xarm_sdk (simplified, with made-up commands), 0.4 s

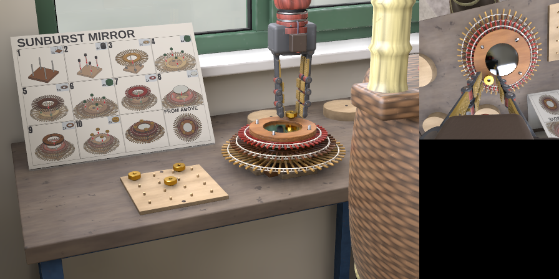R 499 103 110, 0 0 -100, 6 100 0, 33. Camera -647 569 474, 92 -23 -33, -25 -97 -3
arm.set_servo_cartesian([498.8, 103.2, 109.8, -179.9, -0.1, 176.7])
arm.set_gripper_position(215)

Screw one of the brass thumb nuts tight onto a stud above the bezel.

arm.set_servo_cartesian([498.9, 103.5, 109.8, -180.1, 0.0, 168.4])
arm.set_gripper_position(112)
